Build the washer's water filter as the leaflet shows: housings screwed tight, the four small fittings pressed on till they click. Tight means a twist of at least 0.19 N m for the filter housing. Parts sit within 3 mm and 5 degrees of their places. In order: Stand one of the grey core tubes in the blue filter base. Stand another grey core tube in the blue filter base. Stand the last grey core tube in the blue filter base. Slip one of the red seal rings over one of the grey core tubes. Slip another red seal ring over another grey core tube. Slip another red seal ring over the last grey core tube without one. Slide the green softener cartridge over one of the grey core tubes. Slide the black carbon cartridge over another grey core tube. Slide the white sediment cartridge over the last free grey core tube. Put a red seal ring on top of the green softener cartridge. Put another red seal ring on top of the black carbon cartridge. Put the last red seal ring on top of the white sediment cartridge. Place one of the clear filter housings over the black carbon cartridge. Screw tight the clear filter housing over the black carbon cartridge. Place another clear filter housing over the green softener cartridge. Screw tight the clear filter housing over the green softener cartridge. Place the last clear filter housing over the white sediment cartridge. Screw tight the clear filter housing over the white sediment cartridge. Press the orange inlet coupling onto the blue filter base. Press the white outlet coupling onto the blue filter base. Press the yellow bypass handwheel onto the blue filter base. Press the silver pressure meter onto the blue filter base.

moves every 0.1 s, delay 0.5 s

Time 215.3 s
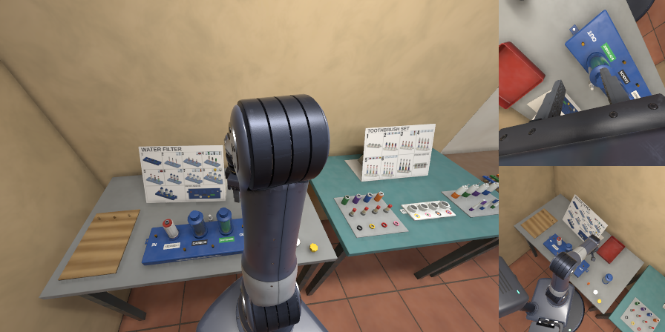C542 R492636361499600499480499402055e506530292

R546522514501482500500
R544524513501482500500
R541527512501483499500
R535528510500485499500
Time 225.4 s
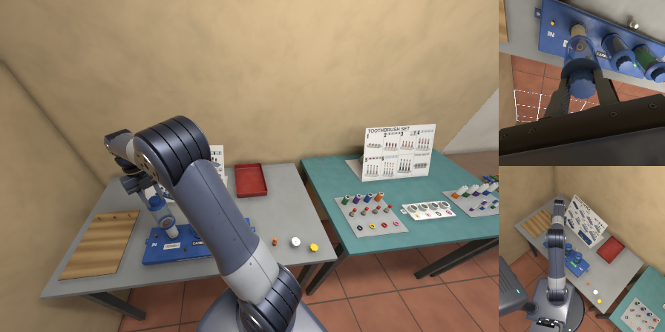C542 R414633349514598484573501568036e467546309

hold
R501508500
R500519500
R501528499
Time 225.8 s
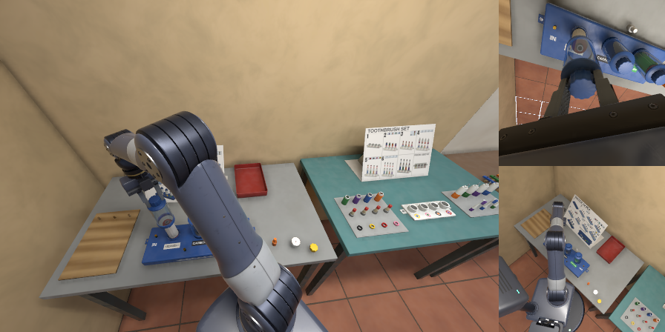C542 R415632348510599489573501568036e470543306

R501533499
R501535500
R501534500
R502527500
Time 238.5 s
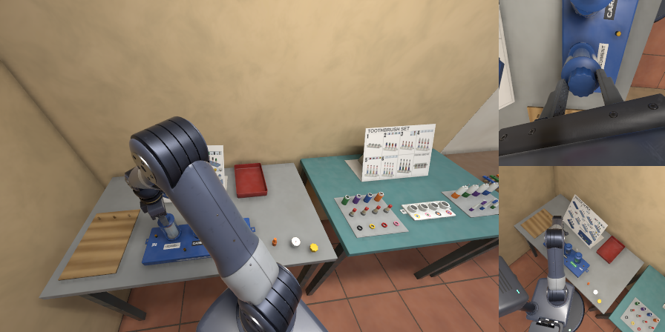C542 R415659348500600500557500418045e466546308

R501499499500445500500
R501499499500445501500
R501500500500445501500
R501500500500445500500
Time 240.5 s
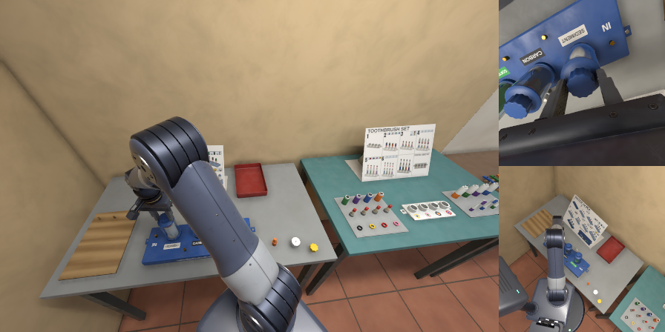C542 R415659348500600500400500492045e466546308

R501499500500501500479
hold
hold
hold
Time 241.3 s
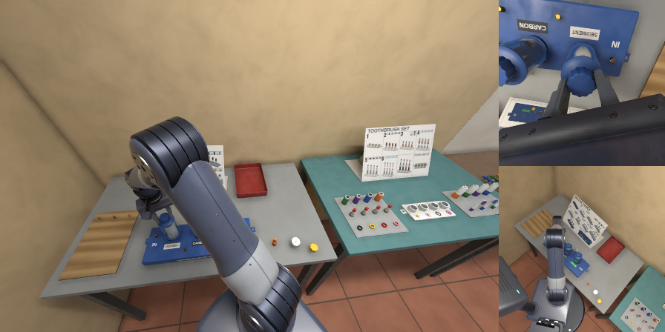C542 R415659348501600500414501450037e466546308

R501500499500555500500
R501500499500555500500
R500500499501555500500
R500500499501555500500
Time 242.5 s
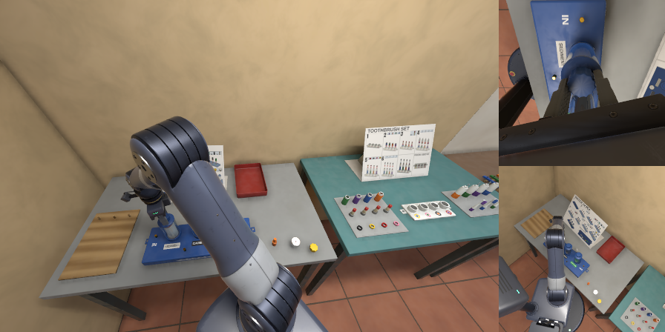C542 R415659348500600500470500596036e466546308

R500500501501555499500
R500500501501555499500
R500500501501555499500
R500500501501555499500
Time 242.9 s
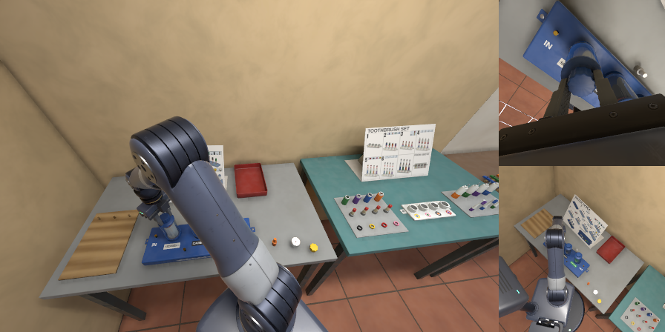C542 R415659348500600500551500586036e466546308

R501500501500555499500
R501500501500555499500
R501500501500555498500
R501500501500554498500
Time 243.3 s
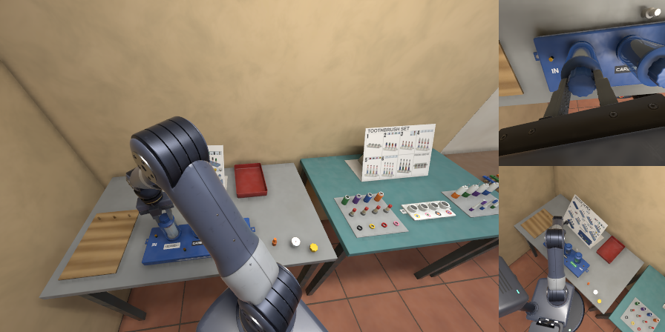C542 R415659348499600499598501519036e466546308

R501500501500555499500
R501500501500555499500
R501500500499553499500
R502500500499541499500
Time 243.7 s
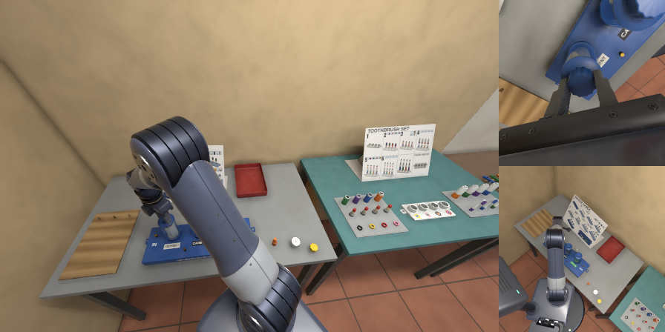C542 R415659348499600500580501440036e466546308

R502499500499527499514
R502499500499514499509
hold
hold
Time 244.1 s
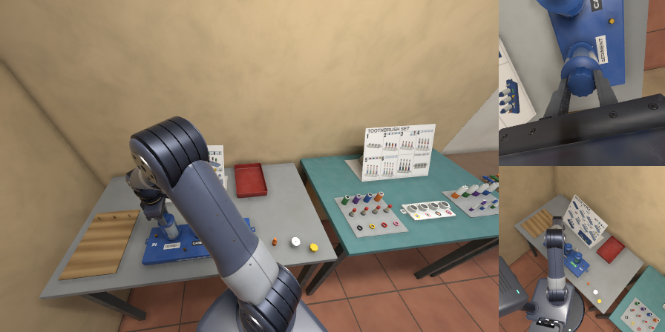C542 R415660348499600501509501400036e466546308

R501500500500500500500
hold
hold
R501499499
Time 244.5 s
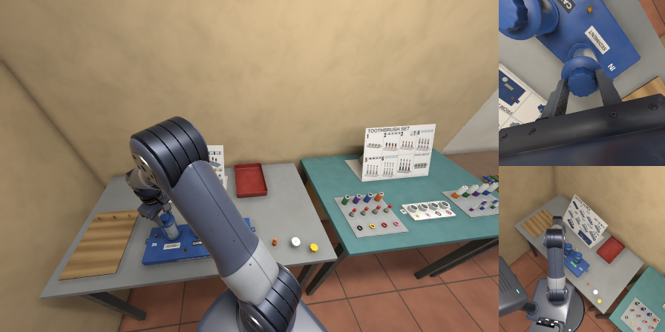C542 R415660348500600500465500406045e466546308

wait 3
R501499500500478500500
R501499500500455501500
R501499500500447501500
R501499500500448500500
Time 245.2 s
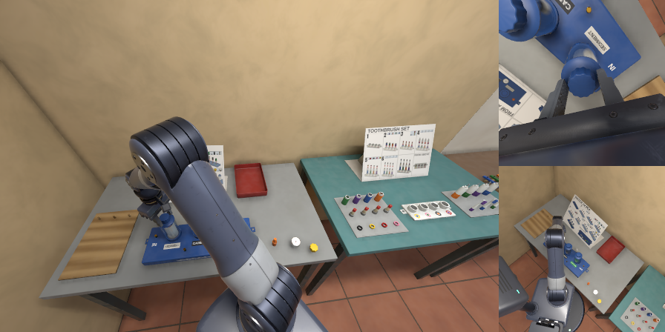C542 R415660348500600500465500406045e466546308

R501500500499447500500
R501500500499448500500
R501499500500448500500
R501499499500447501500
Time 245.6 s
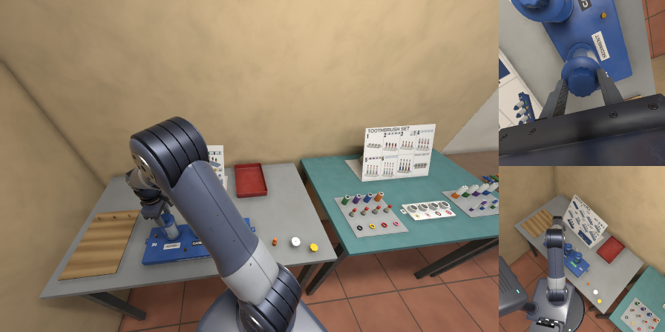C542 R415660348500600500507500400045e466546308

R501499499499447501500
R501499500500447500500
R501500500500447500500
R501500500500448500500
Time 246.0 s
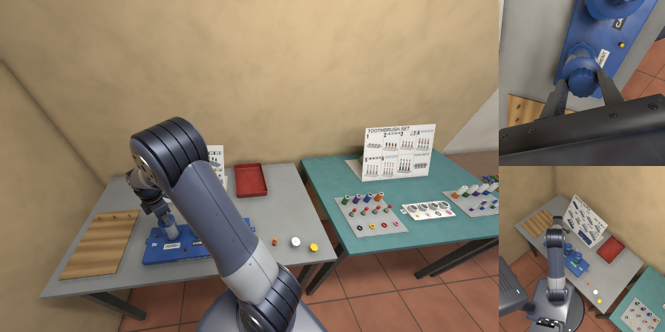C542 R415660348500600500576500435045e466546308

R501499500500448500500
R501499500499447500500
R501499500499447500500
R501500500500448501500
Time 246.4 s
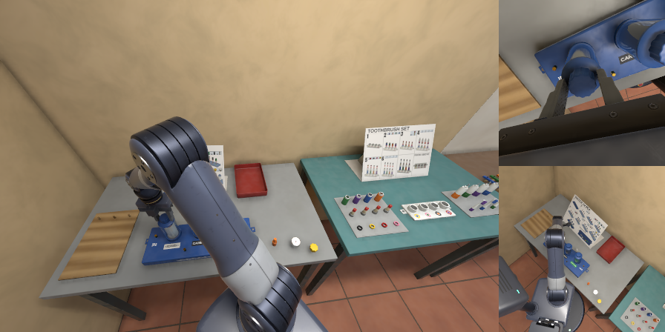C542 R415660348500600500599500511045e466546308

R501500499500448501500
R501499500500447500500
R501499500500448500500
R501499500500448500500
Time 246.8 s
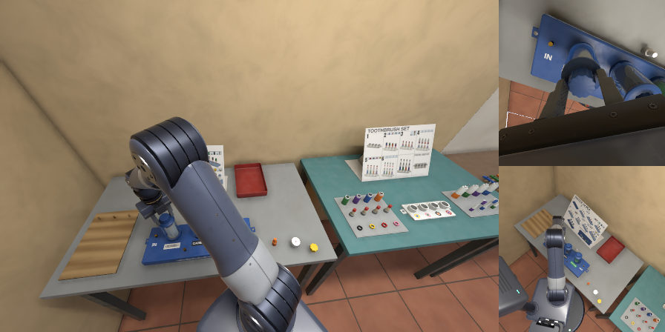C542 R415660348501600500562500579045e466546308

R501499500500447500500
R501499500499448500500
R501500499499448500500
R501500499500447501500
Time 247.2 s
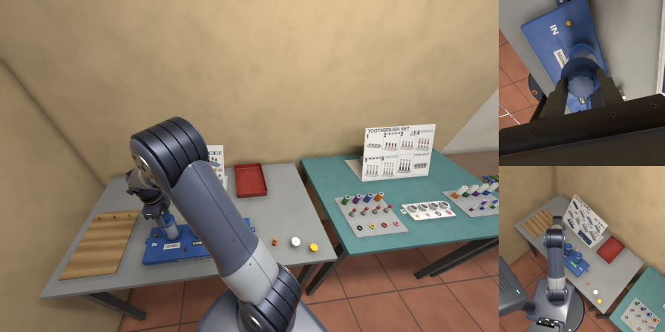C542 R415660348500600500486500599045e466546308

R502499500500447501500
R502499500500449500500
R501499500500461500500
R500499500500473500500
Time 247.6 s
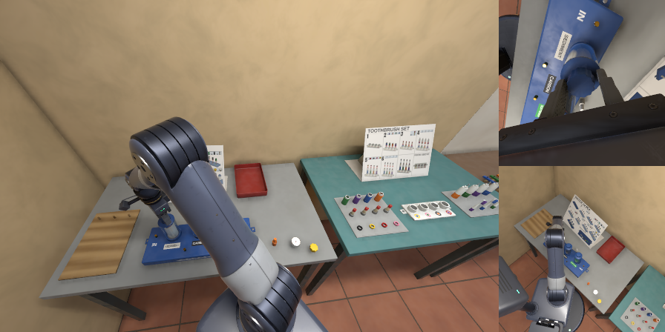C542 R415660348501600500419501559045e466546308

R501499500500486501500
hold
R501499500500500500500
R501500500500500500485
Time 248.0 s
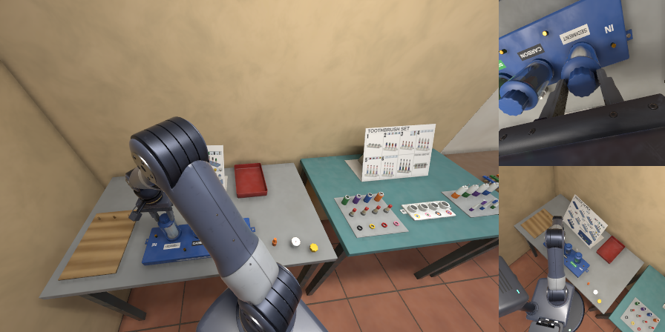C542 R415660348501600500401501487045e466546308

hold
hold
hold
R501499500500504500500
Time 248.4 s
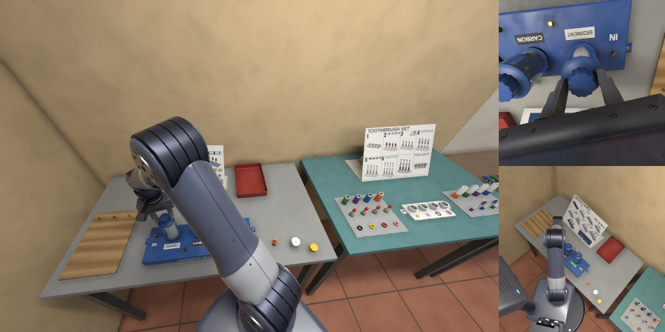C542 R415660348500600500405500469045e466546308

R501499500500524500500
R501499500500544500500
R501499500500553500500
R501499500500555500500
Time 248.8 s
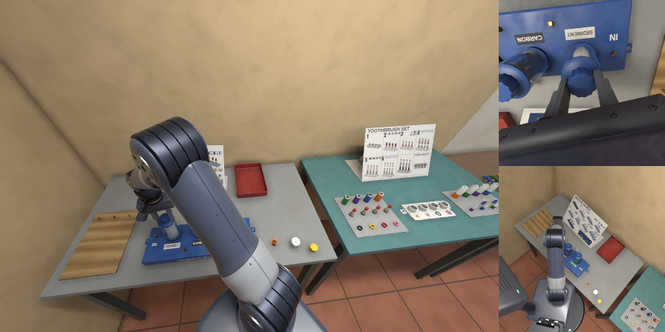C542 R415660348500600500405500469037e466546308

R501499500500555499500
R500499500500555499500
R500499500500555499500
R500499500500555499500
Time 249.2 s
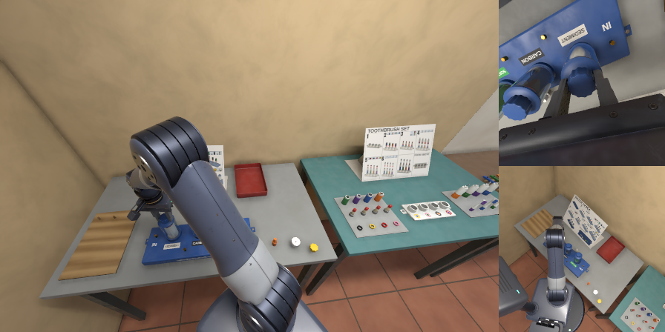C542 R415660348500600500401500514037e466546308

R500499500500555499500
R500499500500554500500
R500499500500554500500
R500499500500555500500
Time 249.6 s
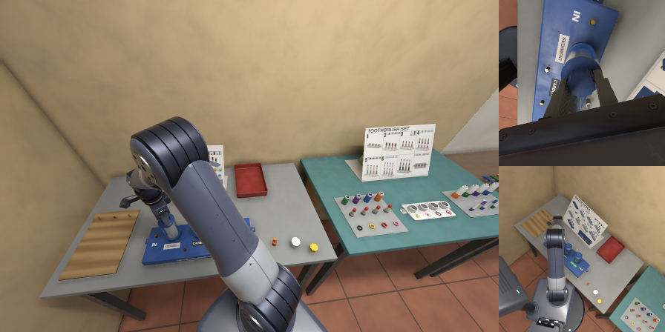C542 R415660348500600500443500582037e466546309

R500499500500556500500
R500499500500556500500
R500499501501555500500
R500499501501554499500
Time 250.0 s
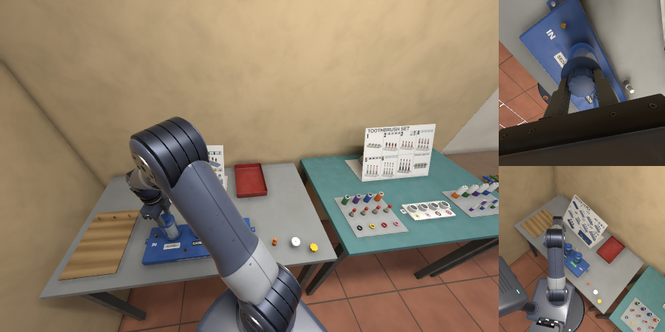C542 R415660348500600500523500597037e466546308

R501499501501555499500
R501499501501555499500
R501499501501554499500
R501499501501554499500
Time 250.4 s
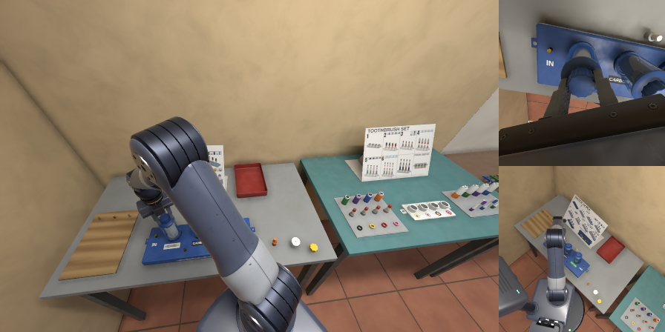C542 R415660348500600500588500548037e466546309

R501499501500555499500
R501499501500554499500
R501499500500547499500
R501499500500539499500
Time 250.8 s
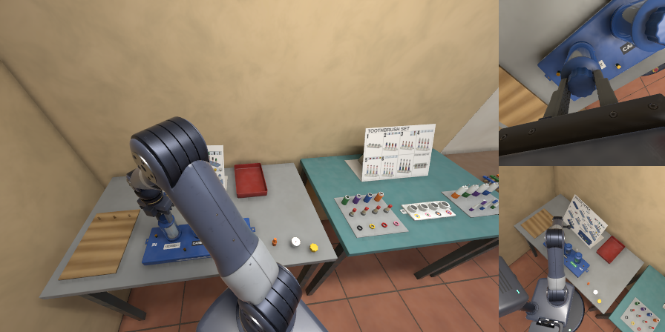C542 R415660348499600500594500467037e466546309

R501499500500530499500
R501499500500524499500
R501499500500518500500
R501499500500512500500
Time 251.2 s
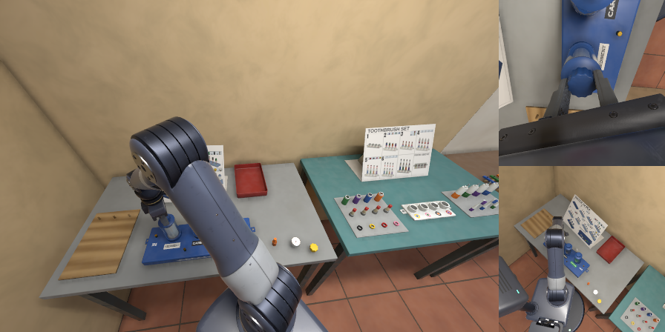C542 R415660348499600500541500409037e466546309

R501499500500507500500
hold
hold
R501499500500501500515
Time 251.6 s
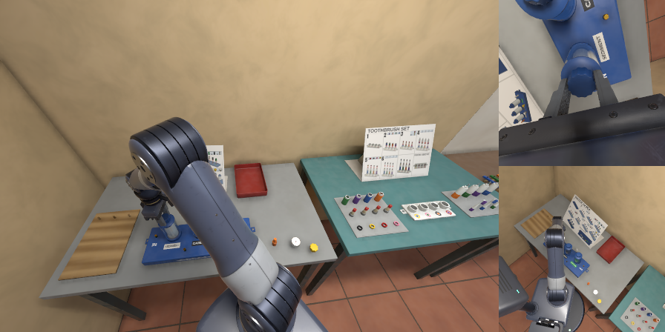C542 R415660348500600500500500400037e466546309

R501499500500501500512
hold
hold
R501497500
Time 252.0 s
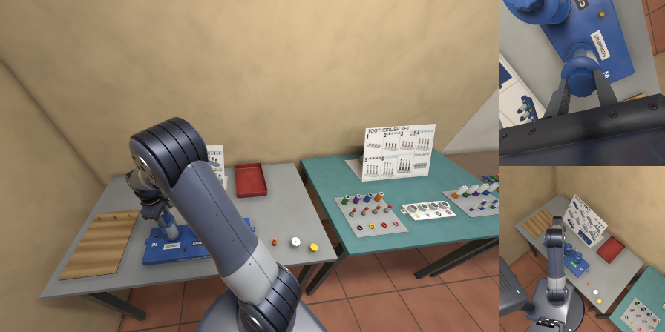C542 R415660348500600500492500400037e466547309

R501489500
R503480500
R511476499500501499500
R522478498499503498489
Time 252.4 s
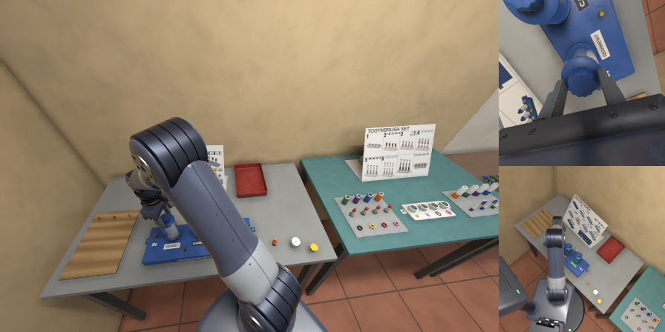C542 R415660348500600500491500400049e466547308

R536484497499504497500
R548489497499504496500
R553492496500505496500
R555495496500505496500
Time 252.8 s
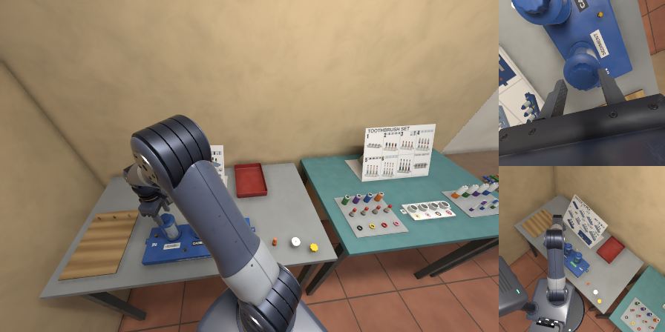C542 R416654348500600500491500400049e468545307

R556498495499505495500
R556500496499505495500
R555502496499505495500
R555504495499505495500
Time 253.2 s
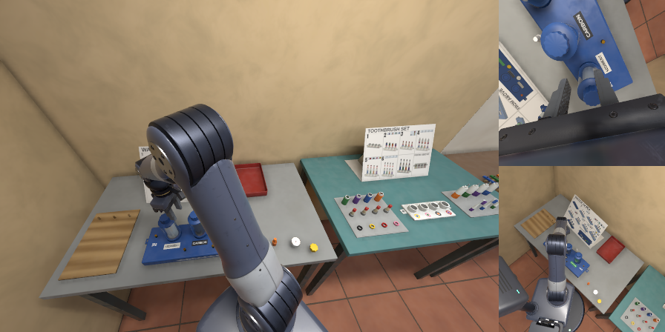C542 R432648347505600499485500401038e477539303

R555505496499505495500
R555507496499505496500
R554509496499505496500
R553510496499505495500
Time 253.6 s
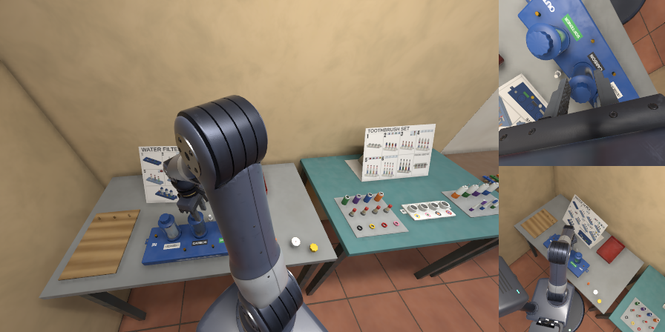C542 R456648345511599497477500403038e489533298

R553513496498505495500
R553516496498505495500
R551519496499505495500
R549522496499505495500
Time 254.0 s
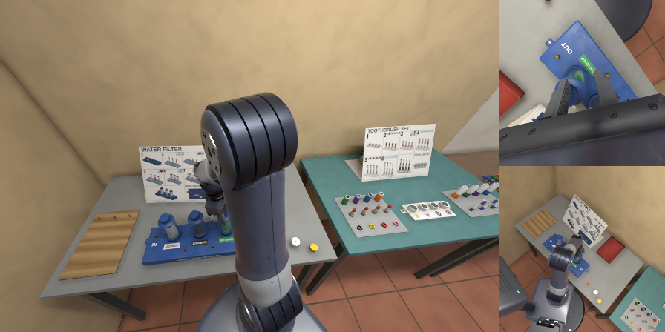C542 R480650343516599495470500405038e497531295

R547527496498505496500
R543532497498505496500
R534538498499505495500
R525540498499504496500
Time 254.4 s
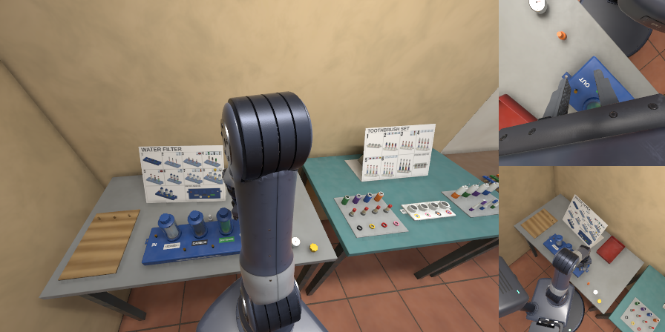C542 R503657341522597490462499407038e502531297

R515533499499503497500
R506523500499502497500
R501512500
hold
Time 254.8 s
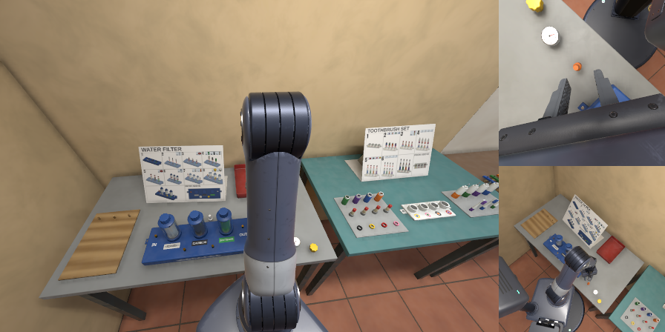C542 R522669339527595486455499411038e507535310

R500500499
hold
hold
hold
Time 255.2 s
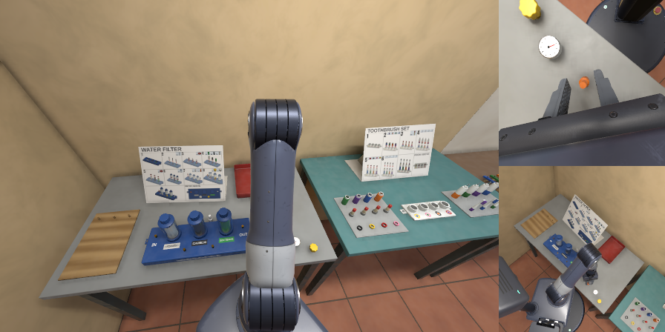C542 R528682339530594483451500413038e510544327

hold
hold
R500500500
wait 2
R498505502
R496509504501501501500
R497512505
R498514504
R498519502
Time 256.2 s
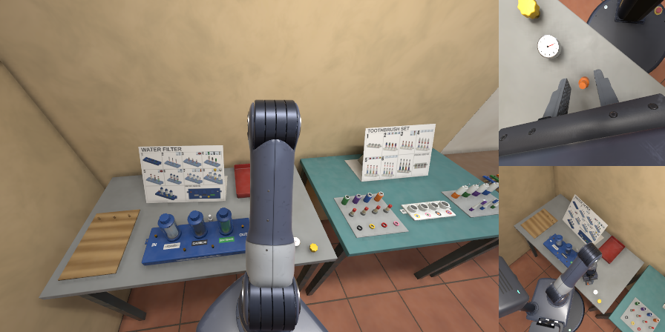C542 R528683339530594483451500413038e509545329

R499524501
R500522500
R500517500
R500509500
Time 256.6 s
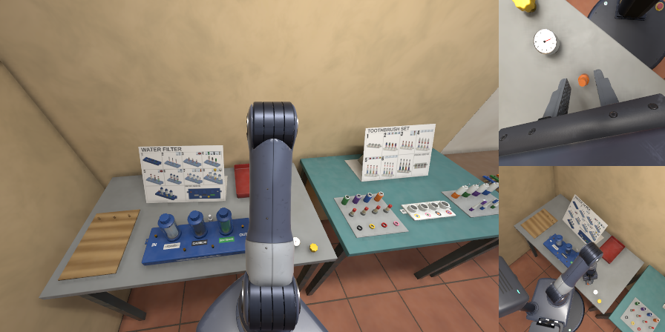C542 R527686340529594483450500413038e509548332

hold
hold
R500499499500500500462
hold
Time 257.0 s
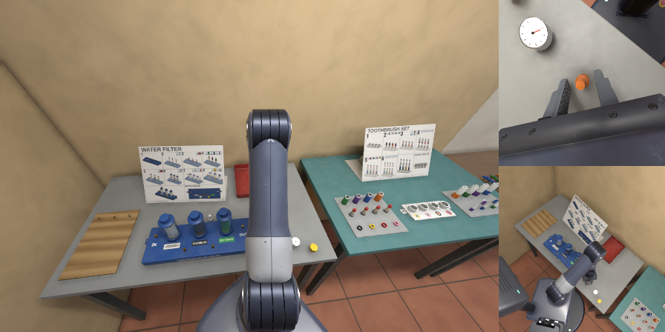C542 R526695341529594483450500413038e509556341

hold
hold
hold
hold
